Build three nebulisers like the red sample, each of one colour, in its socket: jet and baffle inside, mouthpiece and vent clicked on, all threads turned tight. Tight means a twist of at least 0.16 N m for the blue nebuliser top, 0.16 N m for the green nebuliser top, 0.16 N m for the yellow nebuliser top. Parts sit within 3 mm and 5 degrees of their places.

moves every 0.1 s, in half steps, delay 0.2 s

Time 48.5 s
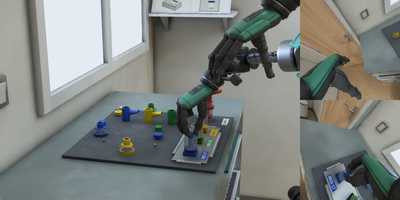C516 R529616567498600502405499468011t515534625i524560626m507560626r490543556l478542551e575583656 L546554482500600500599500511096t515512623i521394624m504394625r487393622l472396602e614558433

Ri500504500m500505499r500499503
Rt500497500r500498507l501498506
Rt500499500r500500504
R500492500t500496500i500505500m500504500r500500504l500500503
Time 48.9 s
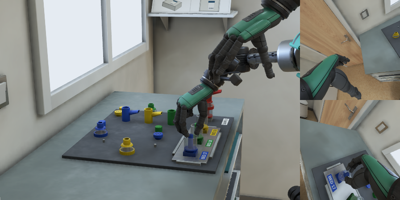C516 R529616567498600502405499468022t515528624i524565626m507566625r490542559l478540554e575583656 L546554482500600500599500511096t515512623i521394624m504394625r487393622l472396602e614558433

R500478500t500493500i500508500m500507500r500500502l500500502
R486468535500510500500r500500502
R462470596498530500500
R447480641498542500500r500499501l501500501
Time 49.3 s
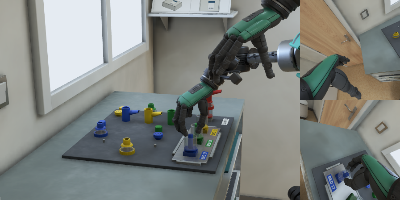C516 R529613567498600502405499469032t515523624i524571626m507571625r490541564l478539558e575581656 L546554482500600500599500511096t515512623i521394624m504394625r487393622l472396602e614558433

R444490647498544500500r500499501
R449502635498540498500
R450514627498538498500r500500501
R453536620500536500500
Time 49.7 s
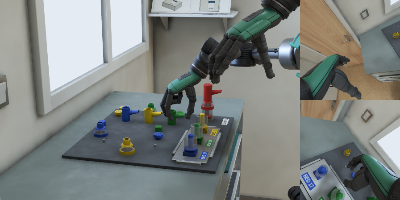C516 R519610592499600501400499495037t515521625i524573626m507573625r490540565l479539559e586578668 L546554483500600500599500511096t515512623i521394624m504394625r487393622l472396602e614558433

R456560610500534500500
R464570591500528500500
R475562566500520500500
R486540539502512500500
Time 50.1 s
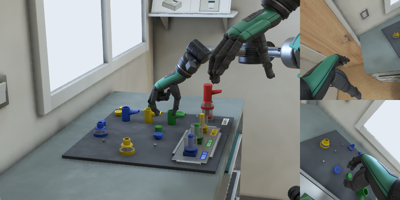C516 R509620617500600499402500521037t515521625i524573626m507573625r490541566l479539559e594579673 L546554482500600500599500511096t515512623i521394624m504394625r487393622l472396602e614558433

hold
hold
hold
hold
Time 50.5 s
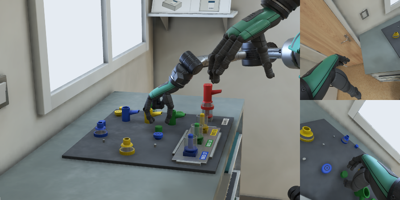C516 R507626622500600500404500527037t515521625i524573626m507573625r490541566l479539559e595580673 L546554482500600500599500511096t515512623i521394624m504394625r487393622l472396602e614558433

R500500500
hold
R500506500
R498516498
R498524496t500506500i500494500m500495500
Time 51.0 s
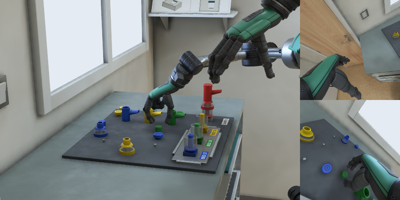C516 R507626622500600500404500526037t515521625i524573626m507573625r490541566l479539559e595580673 L546554482500600500599500511096t515512623i521394624m504394625r487393622l472396602e614558433

R498526498
R500520500i500494500m500495500
R500510502t500505500i500494500m500495500
R500502500t500505500i500494500m500495500
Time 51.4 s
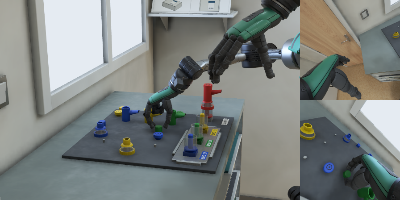C516 R506631622500600500404500526026t515527625i524567626m507568625r490541566l479539559e594581673 L546554482500600500599500511096t515512623i521394624m504394625r487393622l472396602e614558433

Rt500505500i500493500m500494500
Rt500499500i499498500m500497500
R500496500t501505499i499497499m500498499r500500499
R500480500t501511497i499496498m499497498r500500497l500500498
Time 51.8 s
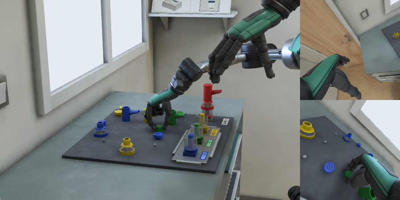C516 R506631622500600500404500526020t514527625i524562626m507563626r490541566l479539559e594582673 L546554482500600500599500511096t515512623i521394624m504394625r487393622l472396602e614558433

R504456496500498500500t502515496i499494498m499496498
R518426482498488500500t501513496r500500497l501500497
R534406463500478500500i499492498m500494498r500500497
R546396449500470500500l501501498
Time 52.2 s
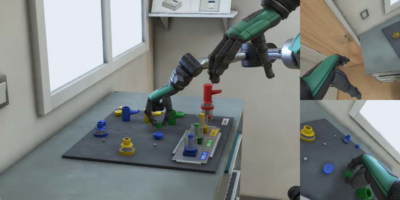C516 R507623621500600500403500524018t515530624i524563626m506563625r490540563l479539557e595580673 L546554482500600500599500511096t515512623i521394624m504394625r487393622l472396602e614558433

R552404443500468500500r500500497l500500498
R564432432500460500500
R573462419500452498500m500495498r500501497l500500498
R580490412498448498500
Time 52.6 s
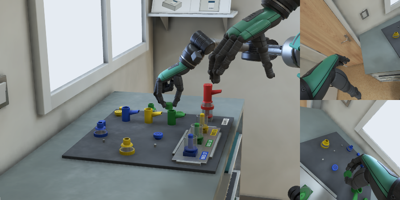C516 R520605607499600500400499497017t515530624i524562626m506563625r490540560l479540554e596575675 L546554482500600500599500511096t515512623i521394624m504394625r487393622l472396602e614558433

R575506416498450498500r500501497l500501498
R561516434498460500500
R543514452500472500500
R523510476500486500500r500501499l500501499
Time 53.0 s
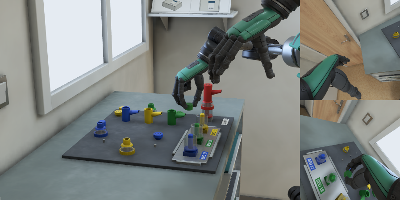C516 R533605594499600500405499469017t515530624i524562626m506563625r490541557l478540552e596575675 L546554482500600500599500511096t515512623i521394624m504394625r487393622l472396602e614558433

R509504491
hold
R500500500498500498500
hold
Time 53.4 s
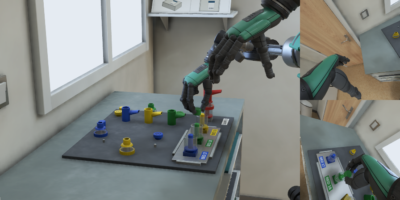C516 R536606591499600500407499463017t515530624i524562626m506563625r490542556l478541551e596576675 L546554482500600500599500511096t515512623i521394624m504394625r487393622l472396602e614558433

hold
hold
R500516500496500498500
R498534502492500497500
R500542504
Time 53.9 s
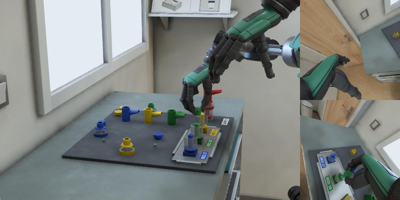C516 R536606591500600500407500463017t515530624i524562626m506563625r490542556l478541551e597576675 L546554482500600500599500511096t515512623i521394624m504394625r487393622l472396602e614558433

R500536502
R500526500
R500520498
R500512500
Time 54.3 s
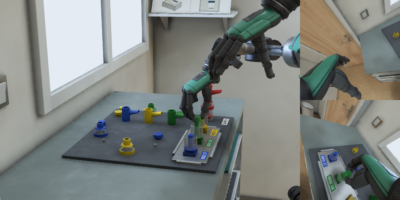C516 R535614591502600496407500463017t515530624i524562626m506563625r490542556l478541551e599577676 L546554483500600500599500511096t515512623i521394624m504394625r487393622l472396602e614558433

hold
hold
hold
Rt500506499i499496499m500498499
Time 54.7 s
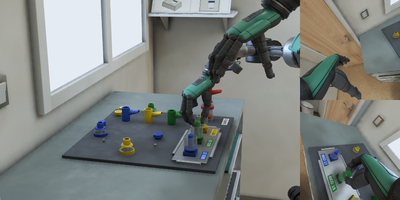C516 R535616591502600496407500463017t515530624i524562626m506563625r490542556l478541551e599578676 L546554482500600500599500511096t515512623i521394624m504394625r487393622l472396602e614558433

R500498500t500501500i500499500m500499500
Rt500499500i500501500m500501500
Rt500499500i500502500m500502500
R500498500t500498500i500503500m500503500
Rt500498500i500503500m500503500
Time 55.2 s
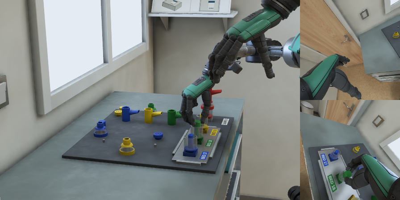C516 R535616591501600496407500463021t514528625i525563626m506564625r490542556l478541551e599578676 L546554482500600500599500511096t515512623i521394624m504394625r487393622l472396602e614558433

Rt500495500i500507500m500505500r500500503l500499501
Rt501497500r500499504l501497503
Rt501498500r500497505l501498505
Ri499501500r500499505
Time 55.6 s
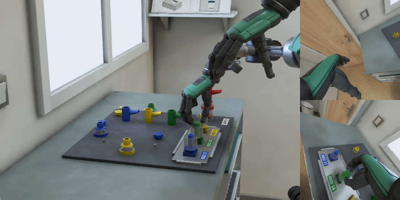C516 R535616591501600496407500463030t514524625i525570626m506569625r490542559l478540553e599578676 L546554482500600500599500511096t515512623i521394624m504394625r487393622l472396602e614558433

R502498500t500499500m500501500r500500504l500500502
R502484500t500497500i499502499m500503500r500501503l500500502e500488502
R493472505500502500500r500500502
R450470531500518500500r500500502l500500502
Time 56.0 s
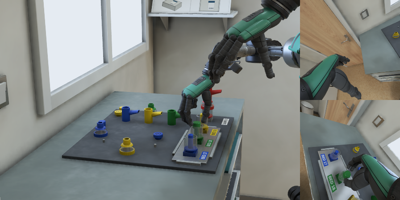C516 R535615591502600496407500463033t515523625i524571626m506571625r490541564l478539557e599577676 L546554482500600500599500511096t515512623i521394624m504394625r487393622l472396602e614558433

R407480557500536498500
R384486570502546498500l501500502
R386490570502544500500
R388492569502544502500
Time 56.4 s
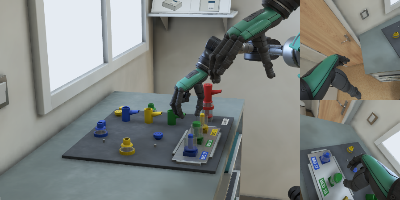C516 R521610600502600496402501482037t515521625i523573625m506573625r490541566l478539559e594577674 L546554482500600500599500511096t515512623i521394624m504394625r487393622l472396602e614558433

R392494567502544502500
R392496567504544500500
R392500567504542500500
R390508567504542502500
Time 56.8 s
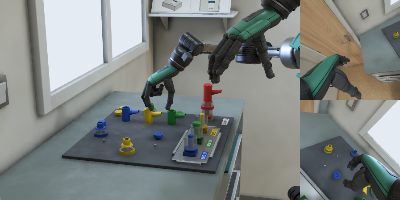C516 R499609613501600497401502512037t515521625i523573625m506573625r490541566l479539560e586578668 L546554482500600500599500511096t515512623i521394624m504394625r487393622l472396602e614558433

R393516565504542502500
R395530563504542502500
R399540562504540502500
R405554558504538502500
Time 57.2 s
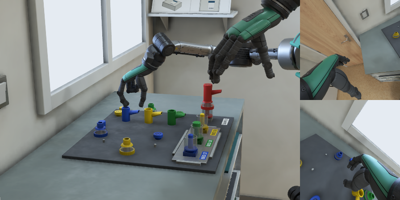C516 R480611624501600498407502536037t515521625i523573625m506573625r490541566l479539560e575578656 L546554482500600500599500511096t515512623i521394624m504394625r487393622l472396602e614558433

R414558553504534502500
R433554541504528502500
R455540527504520502500
R476520514
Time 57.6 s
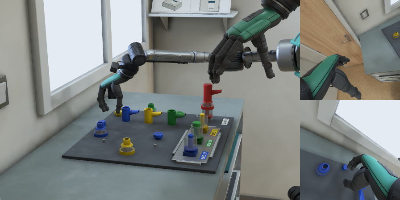C516 R460623636501600499419501559037t515521625i523573625m506573625r490541566l479539560e564578638 L546554482500600500599500511096t515512623i521394624m504394625r487393622l472396602e614558433

R491506505
hold
hold
hold
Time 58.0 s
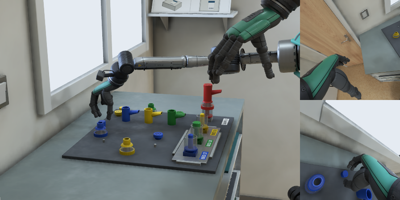C516 R457625638500600500422500563037t515521625i523573625m506573625r490541566l479539560e562577632 L546554482500600500599500511096t515512623i521394624m504394625r487393622l472396602e614558433

R496510500
R494520499t500503500i500498500m500497500
R496526500t500506500i500496500m500495500
R498524500m500495500
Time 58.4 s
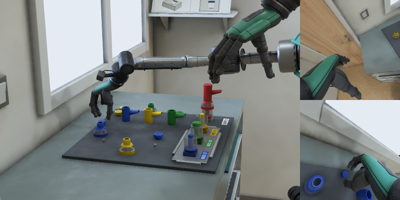C516 R456627638500600500422500563037t515521625i523573625m506573625r490541566l479539560e561578630 L546554482500600500599500511096t515512623i521394624m504394625r487393622l472396602e614558433

R500516500t500505500i500496500m500495500
Rt500505500i500496500m500495500
Rt500505500i500496500m500495500
Rt500504500i500496500m500495500
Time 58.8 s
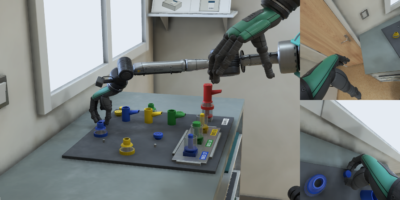C516 R456631638500600500422500563025t515528625i523568625m506566625r490541566l479539560e561579629 L546554482500600500599500511096t515512623i521394624m504394625r487393622l472396602e614558433

Rt500499499i500496500m500500499
Rt500499499i500496500m500500499
Rt500506499i500501500m500497499
R502490500t501511498i500499499m500494499r500500498l500500498
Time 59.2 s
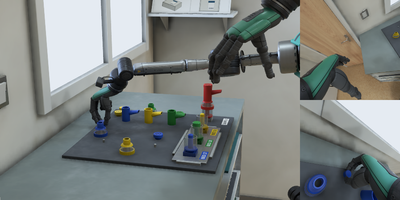C516 R456631638500600500422499563021t515528624i524564625m506564625r490541566l479539560e561579629 L546554482500600500599500511096t515512623i521394624m504394625r487393622l472396602e614558433

R502472500t501510498i500500499m500495499r500500497l500500497
R509456491498496500500i499497499m500495498
R525452473498490500500t500508498i499496499m500494498r500500497l501500497
R541454458500484500500t500508498r500500497
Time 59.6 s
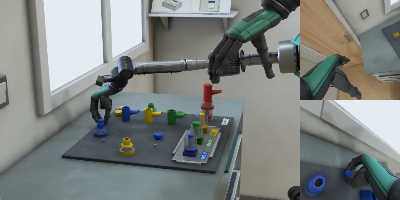C516 R456627638499600500422499563018t516531624i524565625m506564626r490541564l479539557e561578632 L546554482500600500599500511096t515512623i521394624m504394625r487393622l472396602e614558433

R549454451500480500500t500510497l501501498
R558444444500476498500t500511497i500495499m500493497r499500497l500500498
R568432433498474498500t500512497l500500498
R575430423498470498500i499495499r500501497l500500498
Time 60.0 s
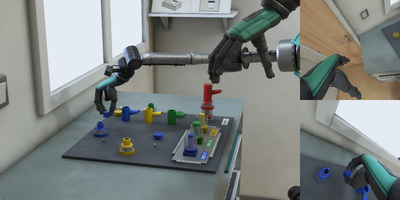C516 R464618630499600500415499553018t516531624i523565625m506563626r491541561l479540555e567578646 L546554483500600500599500511096t515512623i521394624m504394625r487393622l472396602e614558433

R579440418498468500500l500501498
R584456414500466498500
R588472411500464498500r499501498l500501499
R590486409500462498500
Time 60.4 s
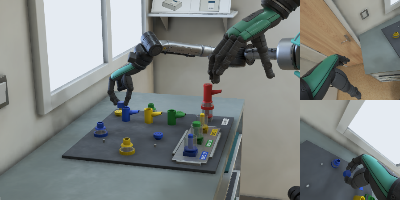C516 R479606615499600500406499535018t516531624i524564625m507563625r490541558l479540552e573576655 L546554482500600500599500511096t515512623i521394624m504394625r487393622l472396602e614558433

R590496407498462498500
R590500407498464498500r500501499l500501499
R590500409498464498500
R590504407498462498500
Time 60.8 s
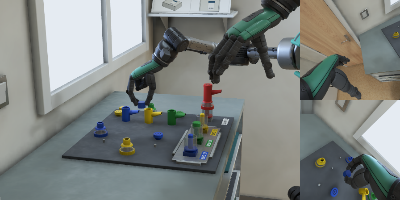C516 R497603597499600500401499511018t516531624i523564625m507563625r490542556l478541551e576576658 L546554482500600500599500511096t515512623i521394624m504394625r487393622l472396602e614558433

R588508407500462498500
R588510409500464498500
R584510414500466498500
R566508433498474500500
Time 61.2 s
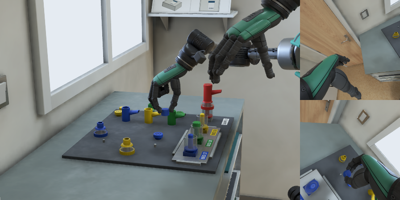C516 R515604579499600501401499486018t516531624i523564625m507563625r490543556l478542551e575578657 L546554482500600500599500511096t515512623i521394624m504394625r487393622l472396602e614558433

R547508453498480500500
R525504476
hold
hold
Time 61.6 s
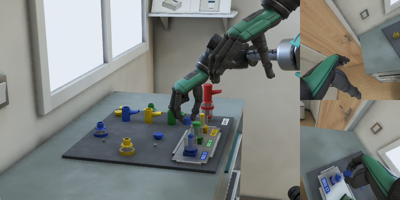C516 R528606567499600500405499469018t516531624i523564625m507563625r490543556l478542551e574579655 L546554482500600500599500511096t515512623i521394624m504394625r487393622l472396602e614558433

hold
R502518500502500498500
R504538502504500498500
R504544502
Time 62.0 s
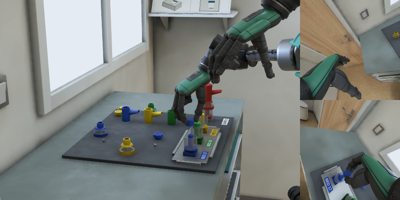C516 R528606567500600500405500469018t516531624i523564625m507563625r490543556l478542551e574579655 L546554482500600500599500511096t515512623i521394624m504394625r487393622l472396602e614558433

R502534502
R500526500
R500524500
R500514500t500511497m499492497
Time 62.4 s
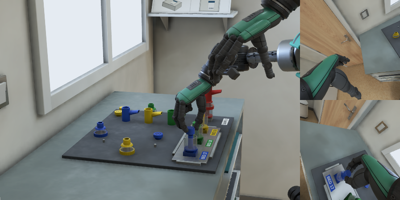C516 R529614567500600502405501469018t516531624i523564625m507563625r490543556l478542551e575582655 L546554482500600500599500511096t515512623i521394624m504394625r487393622l472396602e614558433

hold
hold
hold
hold
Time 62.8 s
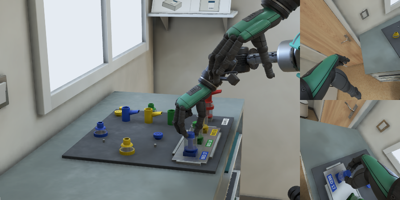C516 R529616567500600502405501469017t516531624i523564625m506563625r490543556l478542551e575583656 L546554482500600500599500511096t515512623i521394624m504394625r487393622l472396602e614558433

Rt500506498i500497499m500496498
R500498500t500501500i500499500m500499500
Rt500499500i500501500m500501500
Rt500499500i500502500m500502500
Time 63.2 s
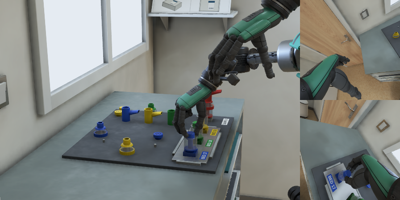C516 R529616567500600502405501469018t515530624i524564625m506563625r490543556l478542551e575583656 L546554482500600500599500511096t515512623i521394624m504394625r487393622l472396602e614558433

R500498500t500499500i500503500m500502500
Rt500498500i500503500m500503500
Rt500495500i500505500m500506500r500498502l500499501
Ri500503500r500498506l501498505
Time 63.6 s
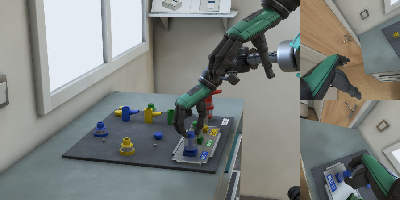C516 R529616567500600502405501469022t515528625i524567625m506565626r490543556l478542551e575583656 L546554482500600500599500511096t515512623i521394624m504394625r487393622l472396602e614558433

Rr500499505l500499504
R500498500t500498500r500500503l500500504
R500484500t500497500i500502500m500502500r500500505l501499504
R497472510l501499504
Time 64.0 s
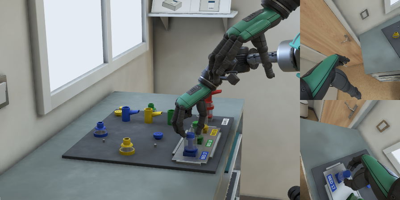C516 R529616567500600502405501469032t515524625i524570625m506571626r490541561l478540555e575582656 L546554482500600500599500511096t515512623i521394624m504394625r487393622l472396602e614558433

R472472557500510500500i500502500
R446482609500520500500r500500502
R435488634500524500500l500500501
R438490630500524500500
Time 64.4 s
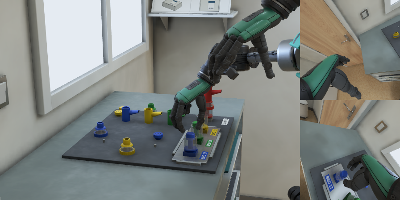C516 R525612574500600502404501473036t515521625i524572625m506572626r490541565l479539559e579580661 L546554482500600500599500511096t515512623i521394624m504394625r487393622l472396602e614558433

R441492622500522500500
R441494620500522500500
R441496620500522502500
R441496620500524502500
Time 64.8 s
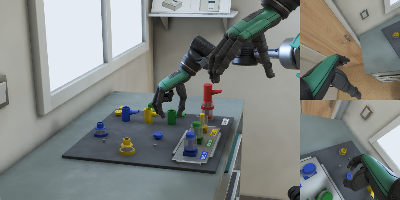C516 R512610599501600501401501488036t515521625i524573625m506572626r490540566l478539560e588577669 L546554483500600500599500511096t515512623i521394624m504394625r487393622l472396602e614558433

R443500621500522500500
R443500621500522500500
R441502620502522502500
R441502618502522502500
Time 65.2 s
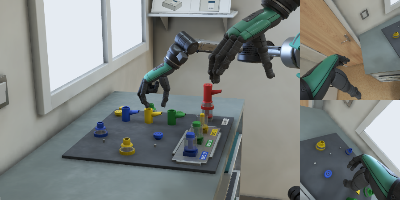C516 R499610626501600500400501506036t515521625i524573625m506572626r490541566l478539560e592576672 L546554483500600500599500511096t515512623i521394624m504394625r487393622l472396602e614558433

R443510619500522502500
R443520617500522502500
R444536615500522500500
R444544611502522500500
